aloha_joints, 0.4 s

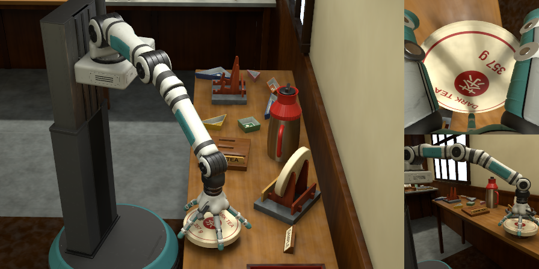R joints 40 85 37 0 58 -160, 610 -465 867, 0 0 -100, -49 87 0, 158, tips 0 -117 127, 113 -37 129, 69 95 129, -69 95 129, -113 -36 129. Torso joints 836. Base. Camera 1030 -1962 2203, -25 81 -53, 96 29 0
[0.703, 1.476, 0.654, 0.002, 1.013, -2.785, 1.00, 0.000, -0.117, 0.127, 0.113, -0.037, 0.129, 0.069, 0.095, 0.129, -0.069, 0.095, 0.129, -0.113, -0.036, 0.129, 0.836, 0.000, 0.000, 0.000]

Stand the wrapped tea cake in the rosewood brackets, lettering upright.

[0.702, 1.488, 0.640, 0.003, 1.012, -2.784, 1.00, 0.000, -0.116, 0.128, 0.111, -0.037, 0.130, 0.068, 0.094, 0.130, -0.068, 0.094, 0.130, -0.111, -0.036, 0.130, 0.836, 0.000, 0.000, 0.000]
